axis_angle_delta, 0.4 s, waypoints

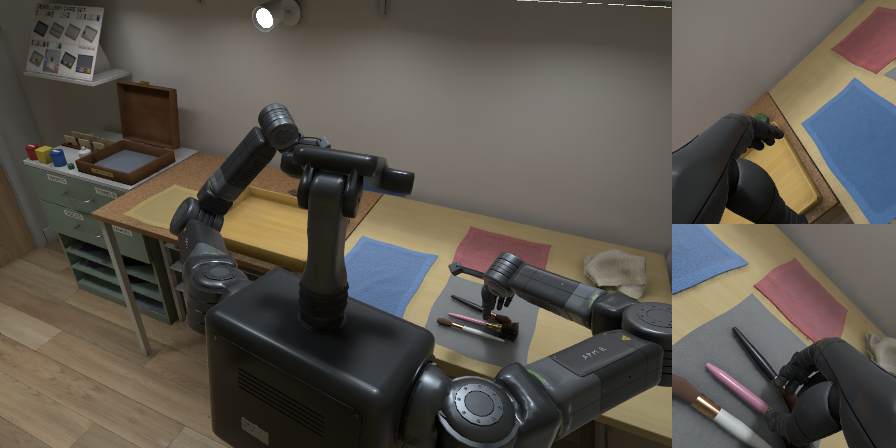R 574 -120 810, 0 0 -100, 98 21 0, 24, tips 15 27 125, 21 66 126, 4 67 125, -13 67 121, -28 69 109. L 472 313 1064, 0 0 -100, -100 0 0, 96, tips 15 12 123, 21 -106 124, 4 -106 125, -13 -107 122, -28 -104 102. Base. Camera -337 -272 1602, 71 46 -54, 54 -84 -1

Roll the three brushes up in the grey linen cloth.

right position: 0.0 0.2 0.3; rotation: 0.12 0.93 -0.35 0.6; gripper: 2.6; thumb: 0.0 -0.2 0.0; index: 0.0 0.3 0.0; middle: 0.0 0.2 0.0; ring: 0.0 0.3 0.0; little: 0.0 0.2 0.0
left position: 0.0 0.0 0.0
base: 0.0 0.0 0.0
